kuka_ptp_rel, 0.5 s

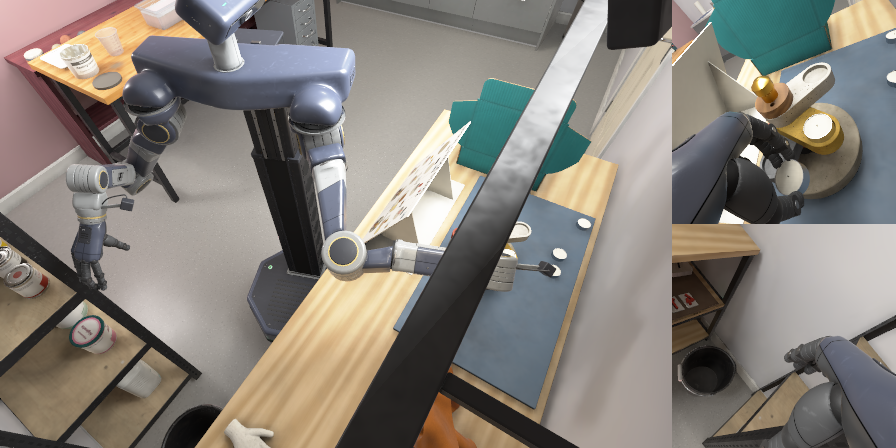R joints 78 43 -66 128 41 -97 20, 405 -282 201, 0 0 -100, 100 0 0, 96, tips 15 -12 123, 21 106 124, 4 106 125, -13 107 122, -28 104 102. L joints 28 75 82 63 -115 -87 97, 196 661 159, -9 13 -99, 99 7 -8, 32, tips 14 -22 124, 24 -69 125, 6 -69 125, -10 -43 56, -22 -42 51. Torso joints 655. Base. Camera 745 439 1021, -57 -18 -80, -22 97 -6

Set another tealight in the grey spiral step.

R: PTP_REL {A1 0.10, A2 -0.17, A3 -0.21, A4 -0.12, A5 -0.20, A6 0.19, A7 -0.14}
L: PTP_REL {A1 1.48, A2 -1.48, A3 1.72, A4 4.76, A5 0.16, A6 -4.40, A7 7.75}
L: GRIP(17.4)
SET_torso({t1 1.0})
